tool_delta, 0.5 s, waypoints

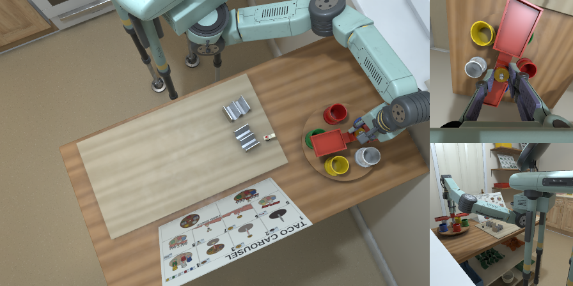R 434 924 192, -1 100 0, -58 0 82, 28. Base. Camera 1120, 0 99 17, 100 0 0

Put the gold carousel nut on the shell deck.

R500501499500500631491 B499500500
